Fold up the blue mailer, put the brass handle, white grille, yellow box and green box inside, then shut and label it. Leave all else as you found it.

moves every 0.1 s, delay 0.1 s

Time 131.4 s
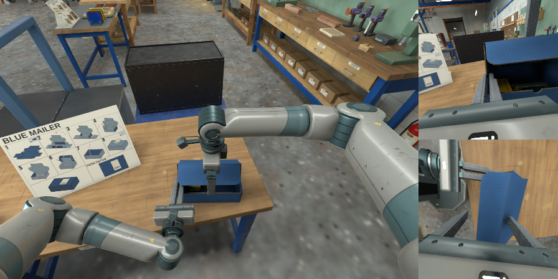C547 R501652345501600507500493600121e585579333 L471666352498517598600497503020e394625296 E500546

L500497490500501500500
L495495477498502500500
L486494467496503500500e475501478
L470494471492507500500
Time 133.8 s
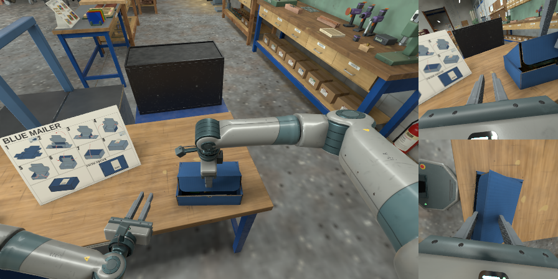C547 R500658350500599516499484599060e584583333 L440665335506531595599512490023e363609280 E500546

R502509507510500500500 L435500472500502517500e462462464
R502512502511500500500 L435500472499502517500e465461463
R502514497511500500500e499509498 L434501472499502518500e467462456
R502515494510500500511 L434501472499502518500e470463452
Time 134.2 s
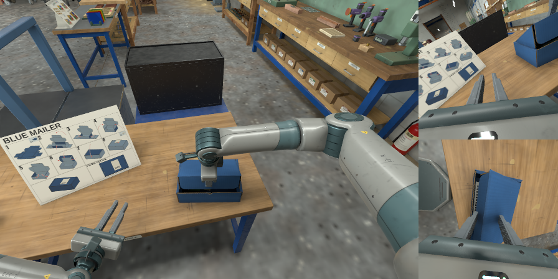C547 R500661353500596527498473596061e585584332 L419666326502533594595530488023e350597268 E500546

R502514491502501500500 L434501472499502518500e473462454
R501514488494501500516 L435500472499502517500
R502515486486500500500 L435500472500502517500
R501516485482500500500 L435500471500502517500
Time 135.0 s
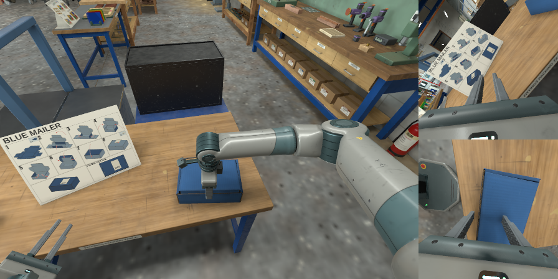C547 R501670347500600508498492600082e584589331 L374667307494533594574565482026e336571240 E500546

R501506497491500500500 L435499472499502518500
L435499472499502518500
L434499472499502517500
L434500471499502517500
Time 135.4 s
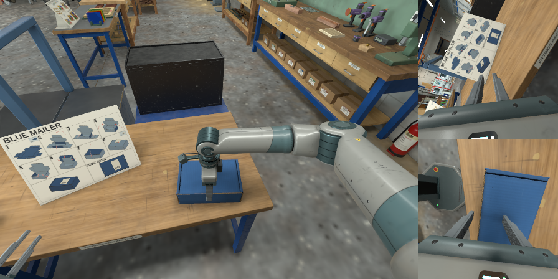C547 R500672347500600501498499600085e583590331 L352667299490533594560578480026e335564234 E500546

L434500471499502517500
L434499472499502517503
L434499472499502518500
L434499472499501518500
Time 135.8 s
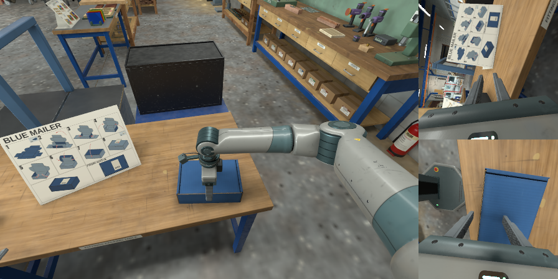C547 R501672347500600501498499600085e583590331 L331667290486531594544587477029e335562231 E500546

L435499472500501518500
L435499472500501517500
L435499472499502517500
L435499472499502517500
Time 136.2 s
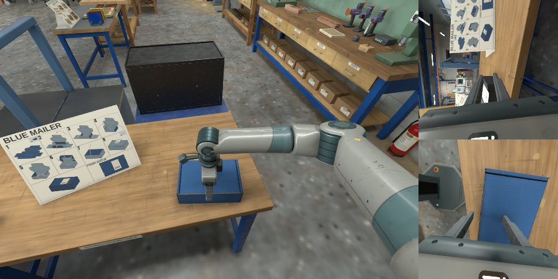C547 R501672347500600501498499600085e583590331 L312668282483529594528593476029e335564232 E500546

L435499472499501518500e504531501
L439499474500501517500e506535499
L456499481500500512500
L476499489
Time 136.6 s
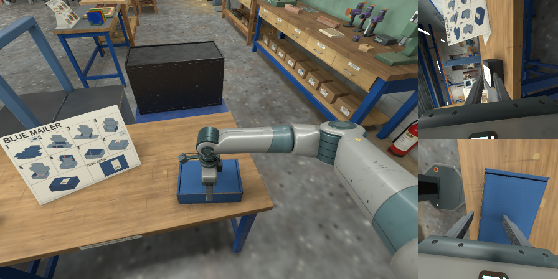C547 R501672347500600501498499600085e583590331 L292668274481527594509596475029e336572233 E500546

hold
hold
L500499499500499501500
hold
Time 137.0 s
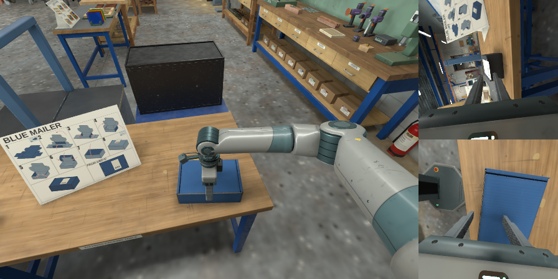C547 R501672347500600501499499600085e583590331 L288667272480526594506597475029e337576232 E500546

hold
R504482500499500500496 L497506516
R508466504499500501477 L493513533
R521461514499500502500e520474503 L491515542500501500500
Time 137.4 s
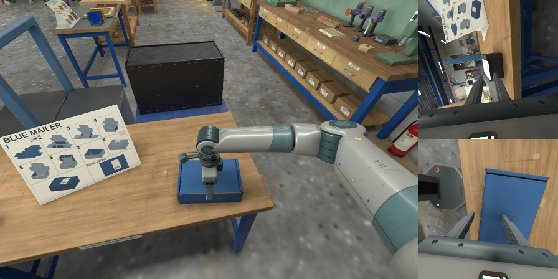C547 R502668347500600500498500600062e584588332 L287669276479526594506597475029e337578233 E500546

R534468524498500502479 L491512541500501500495
R546478531497500502500 L492506536
R551483535497499503480 L494504531500500500487
R553486536497499503500 L496501521
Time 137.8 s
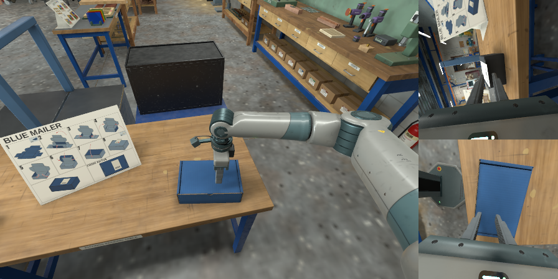C547 R514660356498600497498503600021e595581330 L284673289481526595506597475014e339582236 E500546

R554487537497499503479 L498500511500499500486
R554487537497499503500
R551487536497499503500 L500501501
R536491526 L501496497
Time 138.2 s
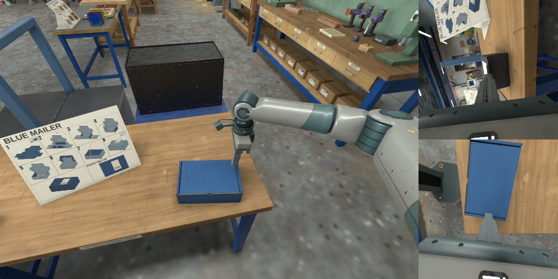C547 R530656368494600493497506600000e605578327 L282672292480525595505597476000e338583237 E500546

R520495515 L502487494
L503474489
L504461485
L505452482
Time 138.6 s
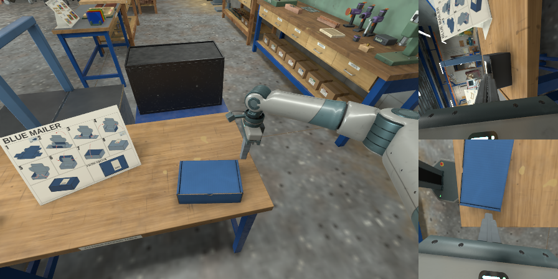C547 R535655371494599492496508600000e608577326 L284667289479526594506597475000e337574234 E500546

L505450484
L504462489
hold
hold
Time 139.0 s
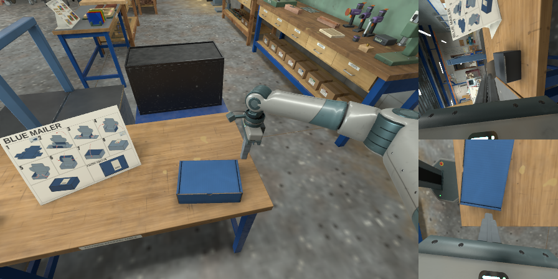C547 R535655372494600493496507600000e607577326 L284654285479526594506597475000e334560231 E500546

hold
hold
hold
hold
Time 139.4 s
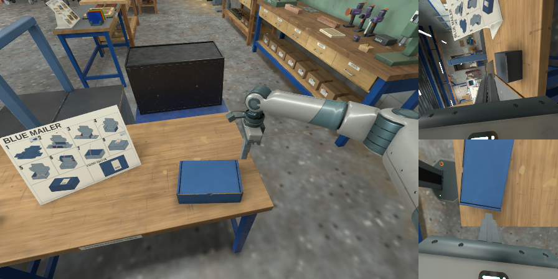C547 R535655372494600492496507600000e608577326 L284654285480526594506597475000e335560230 E500546

hold
L501498499
R502499499 L501498498
hold
R502499499
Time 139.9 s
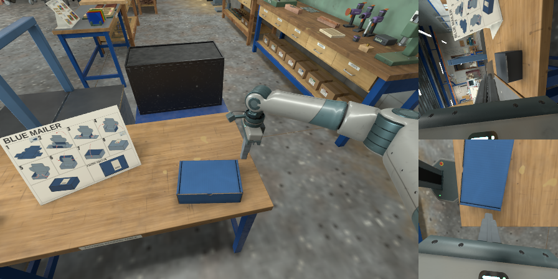C547 R535655372494600493496507600000e608577326 L284654285480526594506597475000e335560230 E500546

hold
hold
L522497507
L544496514500501500500
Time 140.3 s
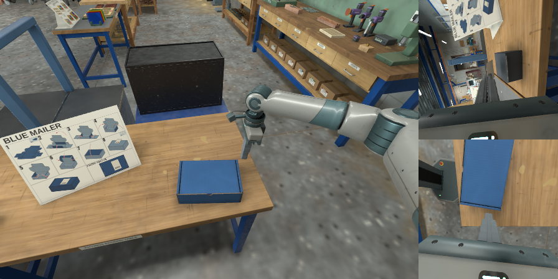C547 R536655372494600493496507600000e608577326 L286654285480526594506597475000e334559230 E500546

L562494520500502500500
L569494523
L572494524500503500500
L572495524e500489493
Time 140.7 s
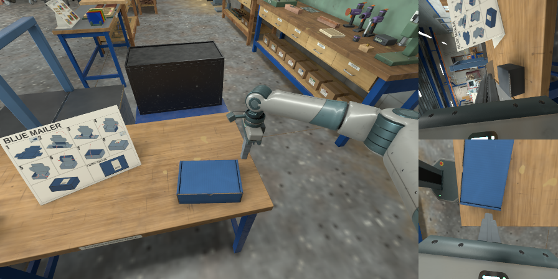C547 R535655372494600493496507600000e608577326 L305652292480526594505597474000e334551228 E500546

L572495523500503500500
L572495523501503500500
L572496523
L573496523500503500500
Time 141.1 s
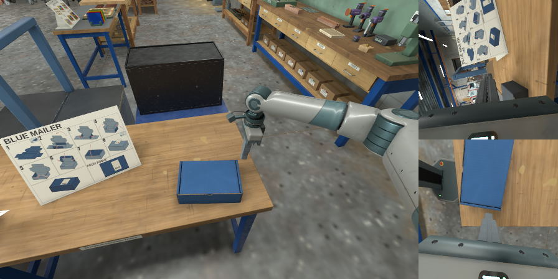C547 R535655372494600493496507600000e608577326 L328652300482526595505597474000e334550226 E500546

L572496523500503500500
L572496522500503500500
L571496522
L571496522501503500500
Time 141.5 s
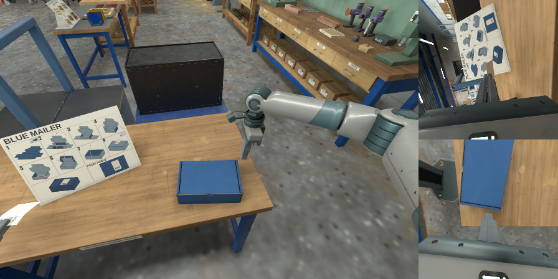C547 R535655372494600493496507600000e608577326 L350651308484526595504596474000e334554229 E500546

L571497522
L572498522500503500500
L572498522
L572498521500503500500
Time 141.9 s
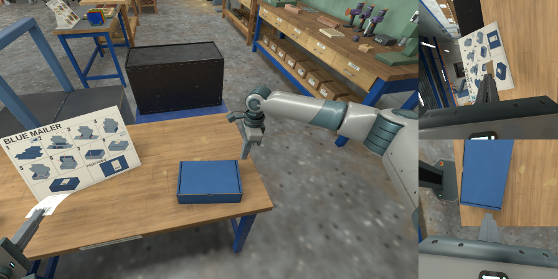C547 R535655372494600493496507600000e608577326 L373651315486526596503596474000e335565235 E500546

L572498521
L572498520
L571499521500502500500e516553537
L571499520500502500500e521555542
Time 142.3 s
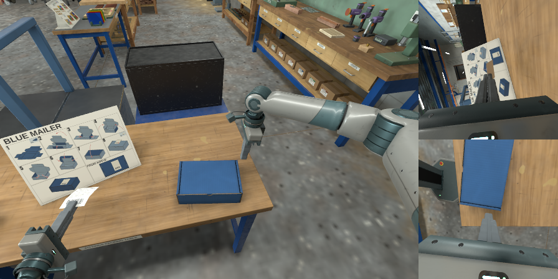C547 R535655372494600493496507600000e607577326 L395651322488526596503597474000e338580245 E500546

L572499520500503500500e526555544
L572499520e532556545
L572499520500502500500e537556545
L572499520501502500500e543555546
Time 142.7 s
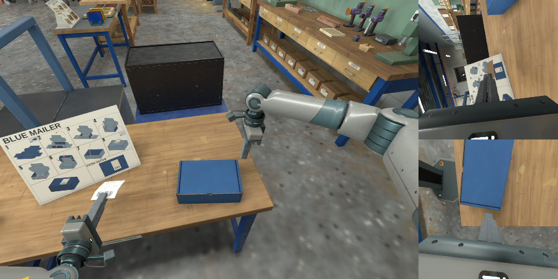C547 R535654372494600493496507600000e607577326 L415650328490526596502596474000e344593255 E500546

L572500519e548554546
L572500519500502500500e552550544
L572500519e556547543
L572500519500502500500e559542541
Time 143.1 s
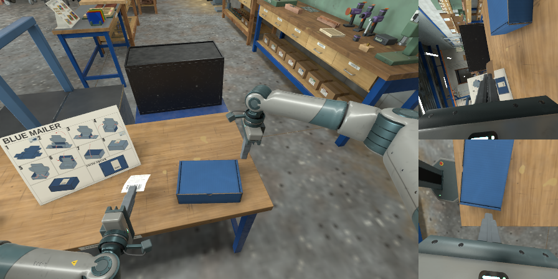C547 R535655371494600493496507600000e607577326 L440651336492526596502597474000e363615273 E500546

L572500519500502500500e562538539
L572500518500502500500
L572500518e564538522
L572500518500502499500
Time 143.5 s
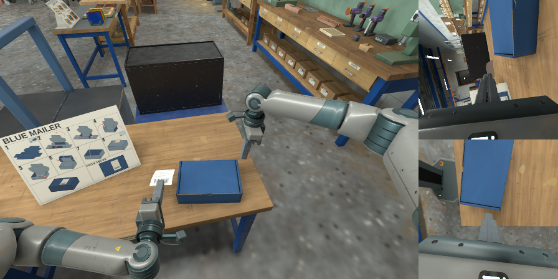C547 R535655371494600493496507600000e607577326 L463651342494526596501597474000e383627284 E500546

L571501517
L571500517500502500500
L571501517500502500500e567516522
L570502517500502500500e565511521
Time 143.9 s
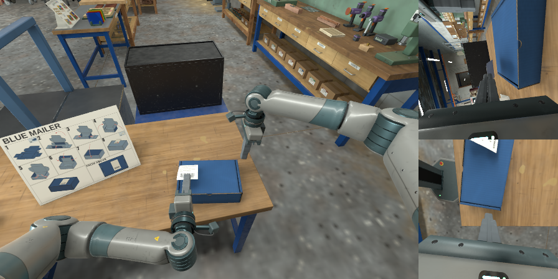C547 R535655371494600493496507600000e607577326 L486652348495526596501597474000e405636289 E500546

L563506515500502500500e558508517
R496500499 L552512512e547507510
R480503498e484501507 L533521505e529507501
R460507498e468504513 L517527500e514507495
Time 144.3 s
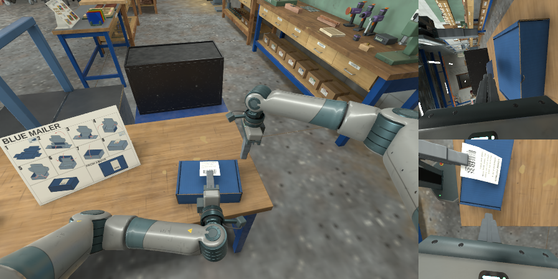C547 R534655371493600493496507600000e606577326 L502654353496526597501597474000e419639293 E500546

R444510497 L506529495
R437512497 L500527493
R440519497 L499523493
R447526497 L500519493
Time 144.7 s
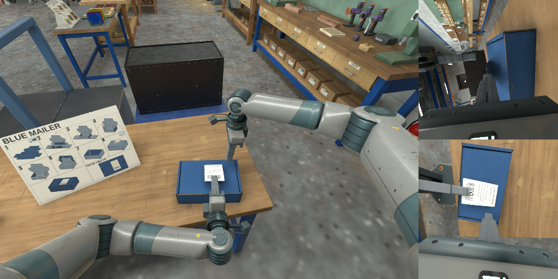C547 R518658371494599492496508600000e595578330 L505663352497526597501597474000e423641291 E500546

R461529497 L500512495500501500500
R475528498
R487525498
R494520499
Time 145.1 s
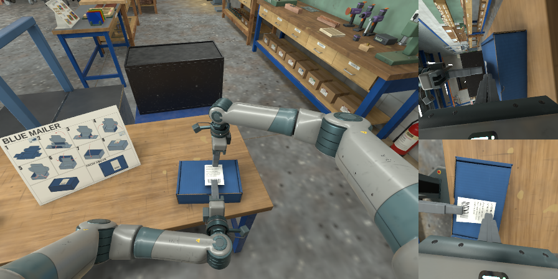C547 R506668370494599492496508600000e581586332 L505668351497526597500597474000e423643288 E500546

R498513499
R500507499
hold
hold
